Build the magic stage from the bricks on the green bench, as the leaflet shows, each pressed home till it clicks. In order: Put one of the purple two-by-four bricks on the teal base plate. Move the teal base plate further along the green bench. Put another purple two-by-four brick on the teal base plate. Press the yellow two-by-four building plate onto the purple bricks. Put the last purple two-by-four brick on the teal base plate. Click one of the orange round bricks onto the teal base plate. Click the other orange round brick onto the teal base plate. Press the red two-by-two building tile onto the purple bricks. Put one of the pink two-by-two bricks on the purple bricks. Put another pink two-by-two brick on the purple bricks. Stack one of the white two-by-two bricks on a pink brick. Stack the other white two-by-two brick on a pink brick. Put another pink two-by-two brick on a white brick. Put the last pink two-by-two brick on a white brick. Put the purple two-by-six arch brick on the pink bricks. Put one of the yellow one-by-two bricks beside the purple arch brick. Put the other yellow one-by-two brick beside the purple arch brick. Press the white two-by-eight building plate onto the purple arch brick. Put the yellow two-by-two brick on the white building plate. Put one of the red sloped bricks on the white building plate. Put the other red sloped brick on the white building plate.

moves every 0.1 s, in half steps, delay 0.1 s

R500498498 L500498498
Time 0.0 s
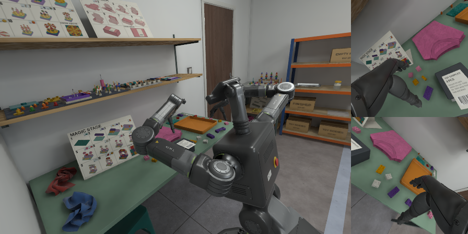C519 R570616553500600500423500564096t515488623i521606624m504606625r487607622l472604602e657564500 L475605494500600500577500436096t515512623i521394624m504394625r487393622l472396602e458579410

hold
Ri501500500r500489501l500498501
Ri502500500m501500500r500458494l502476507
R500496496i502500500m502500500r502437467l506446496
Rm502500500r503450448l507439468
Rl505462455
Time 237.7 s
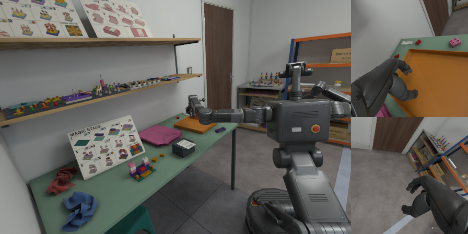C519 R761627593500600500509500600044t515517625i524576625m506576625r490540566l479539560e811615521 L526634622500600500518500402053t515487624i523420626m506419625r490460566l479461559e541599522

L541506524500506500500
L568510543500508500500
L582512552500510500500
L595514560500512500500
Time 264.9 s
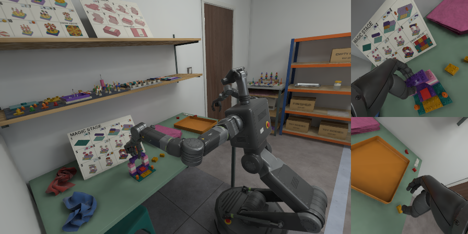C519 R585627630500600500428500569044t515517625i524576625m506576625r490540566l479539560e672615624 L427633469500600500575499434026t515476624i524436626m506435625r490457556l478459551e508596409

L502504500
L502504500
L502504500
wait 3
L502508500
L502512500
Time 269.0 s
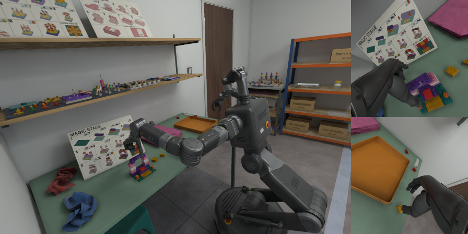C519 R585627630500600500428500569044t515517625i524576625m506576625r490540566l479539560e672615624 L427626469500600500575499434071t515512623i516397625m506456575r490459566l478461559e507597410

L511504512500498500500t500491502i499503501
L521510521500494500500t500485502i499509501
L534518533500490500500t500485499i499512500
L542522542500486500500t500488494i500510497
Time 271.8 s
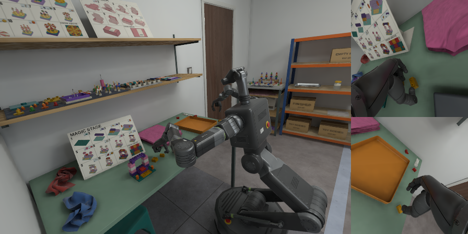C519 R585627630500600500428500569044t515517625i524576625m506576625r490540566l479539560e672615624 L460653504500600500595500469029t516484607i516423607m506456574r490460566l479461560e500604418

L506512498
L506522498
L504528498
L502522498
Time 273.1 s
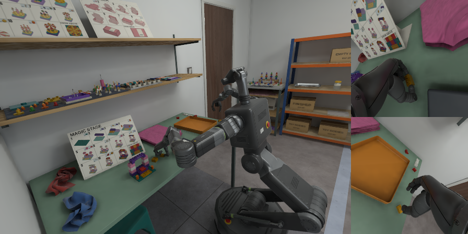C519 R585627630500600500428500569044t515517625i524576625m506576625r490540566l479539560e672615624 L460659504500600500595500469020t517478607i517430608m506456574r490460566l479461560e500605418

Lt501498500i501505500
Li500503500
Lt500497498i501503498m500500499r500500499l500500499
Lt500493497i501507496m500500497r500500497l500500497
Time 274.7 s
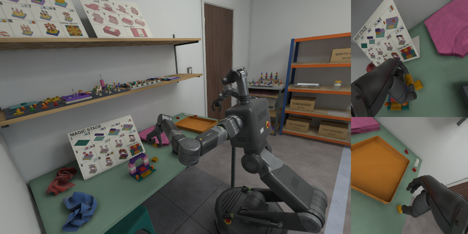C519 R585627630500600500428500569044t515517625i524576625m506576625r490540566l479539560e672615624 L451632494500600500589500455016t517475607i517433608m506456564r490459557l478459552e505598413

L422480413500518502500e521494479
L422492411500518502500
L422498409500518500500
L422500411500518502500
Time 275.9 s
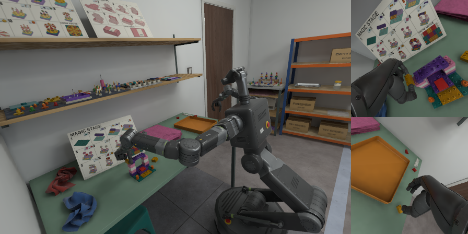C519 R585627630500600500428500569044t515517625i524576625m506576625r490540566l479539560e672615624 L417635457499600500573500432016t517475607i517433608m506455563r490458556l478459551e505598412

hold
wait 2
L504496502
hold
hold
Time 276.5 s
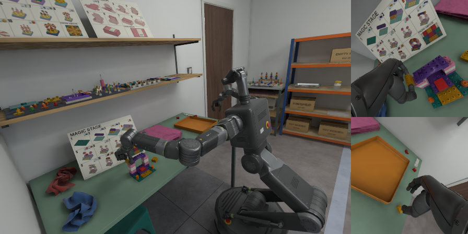C519 R585627630500600500428500569044t515517625i524576625m506576625r490540566l479539560e672615624 L417635457499600499574500432016t517475607i517433608m506455563r490458556l478459551e505598412

hold
L506498506500502498500
L508498510502504498500
L508498510502504498500
L508498506
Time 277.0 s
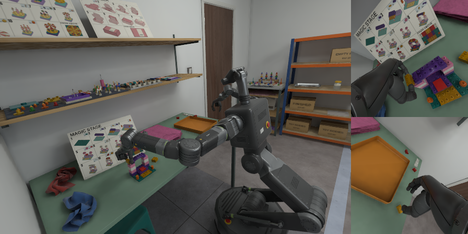C519 R585627630500600500428500569044t515517625i524576625m506576625r490540566l479539560e672615624 L418635458500600500573500431016t517475607i517433608m506455563r490458556l478459551e505598412

L506504504
L504508502
L502508500
L502506500
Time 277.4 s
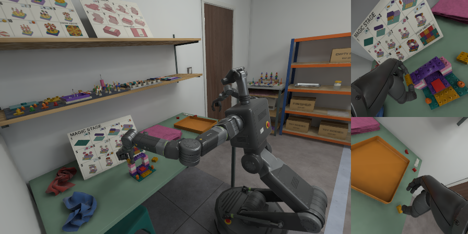C519 R585627630500600500428500569044t515517625i524576625m506576625r490540566l479539560e672615624 L419637459501600500572500431016t517475607i517433608m506455563r490458556l478459551e505598412

L502506500
L502508500
L502510500
L502512500
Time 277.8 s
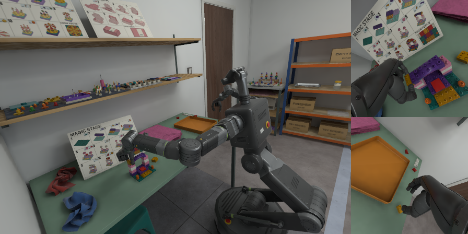C519 R585627630500600500428500569044t515517625i524576625m506576625r490540566l479539560e672615624 L419638459500600501572500431016t517475607i517433608m506455563r490458556l478459551e506598412

L502510500
hold
L502502500
L502498500
hold
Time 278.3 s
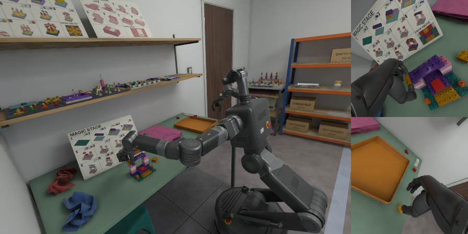C519 R585627630500600500428500569044t515517625i524576625m506576625r490540566l479539560e672615624 L419639459500600500572500431016t517475606i517433608m506455563r490458556l478459551e506598412

hold
hold
Rt500497500i499505501m500496498
Rt500488501i497514502m499483488
Rt500478500i495523500m499470469
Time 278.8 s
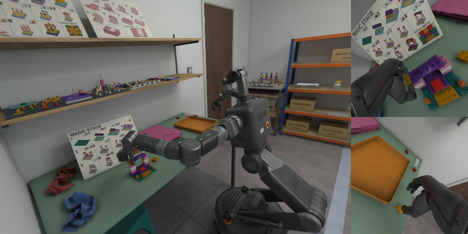C519 R585627630500600500428500569045t515516625i523579626m506573624r490540566l479539560e672615624 L419639459500600500572500431016t517475607i517433608m506455563r490458556l478459551e506598412

Rt500475498i494523497m500473460
Ri494515497m501486467
Rt500491498m501499483
Rm501500492
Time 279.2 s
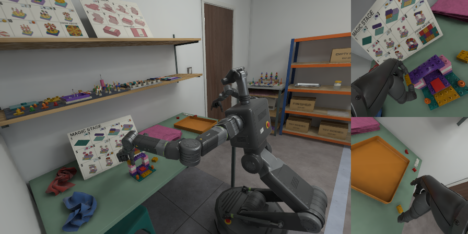C519 R585627630500600500428500569069t515490623i516606624m506543581r490540566l479539560e672615624 L419639459501600500572500431016t517475607i517433608m506455563r490458556l478459551e506598412

Rm500500495
Rm500499497
hold
hold
Rt500511501i500495501 L502498500t499495498i501507498
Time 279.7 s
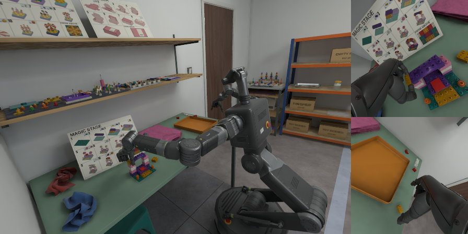C519 R585627630500600500428500569071t515488623i515604624m506543574r490540566l479539560e672615624 L419639459501600500572500431016t517475607i517433608m506455563r490458556l478459551e506598412

R502500500498498500500t500515501i500489501 L502496500t500500501i500501500
R506510504494488498500t500515498i500488501 Lt500501500i500499500
R510522506490476498500t500512492i500492499 L502492500t500502500i500498500
R514528507488468499500t501513483i500492490 L506476502500502500500t500503500i500498500
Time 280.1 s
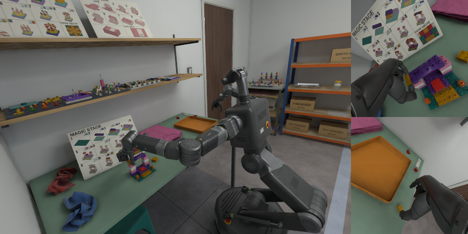C519 R586628630501600498424502565048t515504623i515591626m506543574r490540566l479539560e673615624 L419638459501600500572500431018t517476607i517432608m506455563r490458556l478459551e506598412

R514528507486468501500t501510486i500490485 L512454503t500503500i500497500
R512528509484468503500t500504492i501490484 L541442510500506502500t498507500i499492499m500501504r500500503l500501502
R512528509484468503500t499502499i500499501 L573442515500510502500t499505499i499493499m500501507r500501504l501503503
R514528509486468503500t500509497i500494502m500500498r500501498l500501498 L597448520500512500500m500502507r501503505l501502505
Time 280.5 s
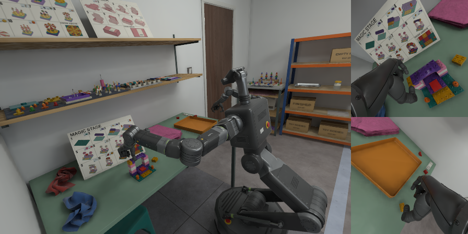C519 R588634631502599488411508546030t516515608i516578610m506543574r490540566l479539560e681613620 L424630460500600500570500429026t516482607i517426608m506456565r490458558l478459553e507597411

R514528507486468503500t500501500i500499498m500500499r500501500l500501500 L605454521500512500500i500499500m500500506r500501505l500500504e556480457
R512528507486468505500t500506499i501490492m500500498r500500499l501501499 L609460523500512498500m500500504r500500504l500500503
R510528508484470505500t500496500i500505498m500500501r500500501l501500501 L609462523502514498500m500499503r500499503
R510528510484470507500t500499499i499503500 L607460523502514498500r500500502l500500502
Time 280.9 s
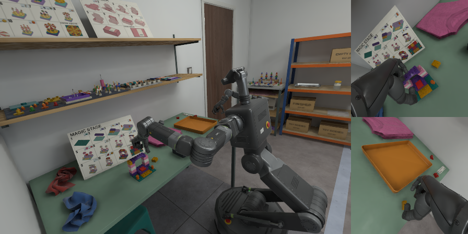C519 R590640632504598479403509524023t516520607i516573609m506543573r490541565l479540559e684613619 L444622464500600500564500423028t516483606i516423607m506457573r490460564l478461557e518593402

R510530508484468507500t500496500i500504499r500500501 L607460523502512500500r500500502l501500502
R510528508486468507500i500500497 L607460521500512500500
R510530506484468507500t500498500 L603462521500512498500
R508530506484470507500i500500499 L587468518500512498500e529502487
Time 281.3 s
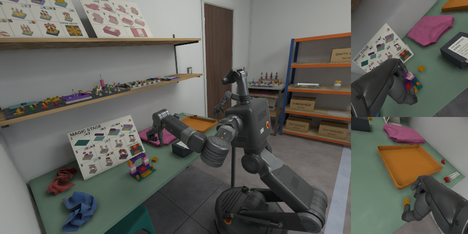C519 R592646633505595470400506502028t516517607i516577608m506543574r490541566l479539559e682617619 L465614468499600500557500418028t516483606i516423607m506456574r490460566l479461559e529589396

R506532504484472507500 L567476515500510498500
R502530504490478506500 L546482510
R500528502492486504500 L534486506502504498500
R500516500 L518492503
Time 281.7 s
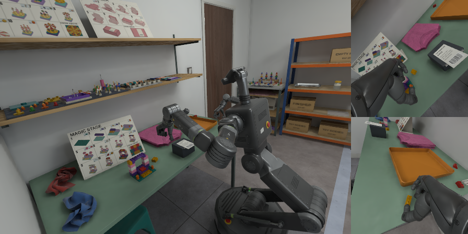C519 R593652634506592462401500484029t516516607i516577607m506543574r490541566l479539559e678623619 L478610471500600500553500415028t516483606i516423607m506456574r490460566l479461560e534590394

L506496502
hold
hold
hold
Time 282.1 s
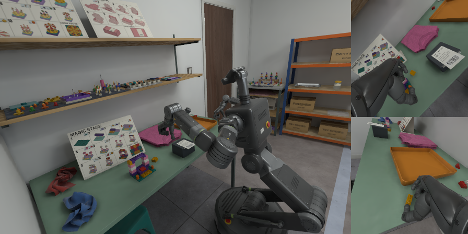C519 R593654634507592461401500483029t516516607i516577607m506543574r490541566l479539559e677624619 L479609471500600500552500415028t516483606i516423607m506456574r490460566l479461560e535590393

hold
R500500502
R500500504 L500500498
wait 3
R500506500500498500500
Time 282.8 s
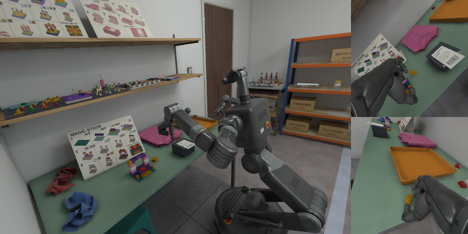C519 R593654634507592461401500483029t516516607i516577607m506543574r490541566l479539559e677625619 L479609471500600500552500415028t516483606i516423607m506456574r490460566l479461560e535590393

R500514500502496500500
R502524500
R502528500
R500520500
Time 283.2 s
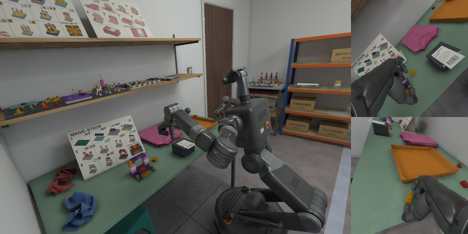C519 R593657634507592462402500481029t516516607i516577607m506543574r490541566l479539559e677626619 L479609471500600501552500415028t516483606i516423607m506456574r490460566l479461560e535590393

R500508500
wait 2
Rt501505499i501495500
R500500500
Ri501495500
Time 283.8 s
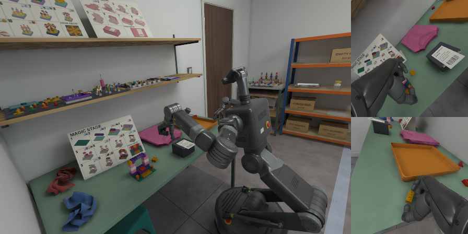C519 R593659634507592462402500481028t516517607i516576607m506543574r490541566l479539559e677626619 L479609471500600501552500415028t516483606i516423607m506456574r490460566l479461560e535590393

Rt500503500i500495500
Ri500495500
Ri500495500
Rt500503500i500495500
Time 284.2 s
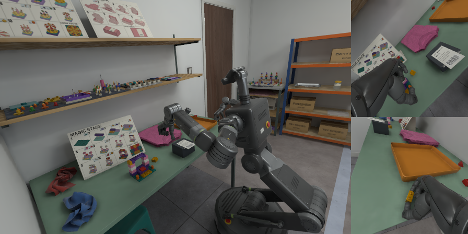C519 R593659634507592462402500481019t517522606i517569607m506543574r490541566l479539559e677626619 L479609471500600500552500415028t516483606i516423607m506456574r490460566l479461560e535590393

Rt501504500i501495500
Rt500501500i500498499
Rt500505498i501495497m500500497r500500497l500500498
Rt501509496i502491495
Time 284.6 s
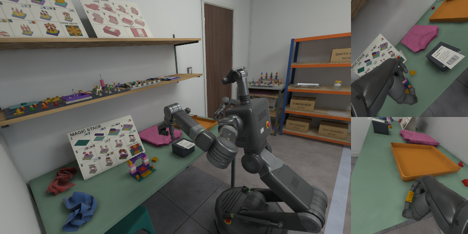C519 R593659634507592462402500481016t517523607i517567608m506543574r490541566l479539559e677626619 L479609471500600500552500415028t516483606i516423607m506456574r490460566l479461560e535590393

Rt501510497m500500497r500500497l500500497
Rt501511496i502488495m500500497r500500497
R500488500500502500500m500500497r500500497l501501498 L506492508
R500468502500506500500m500500497r500500497l501501498 L517480521
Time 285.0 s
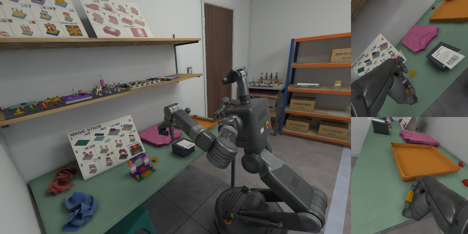C519 R593659634507592462402500481015t518525606i518567608m506544570r490540562l479539556e677626619 L479609471500600500552500415028t516483606i516423607m506456574r490460566l479461560e535590393

R497452512500516500500t500510496m500500497r500500497l500501498 L532466539500502500500
R493450524500528500500 L544452554500504500500
R489456533500536500500m500500497r500501497l500500498 L553444566
R486460539500540500500 L557440571500504500500e400516555
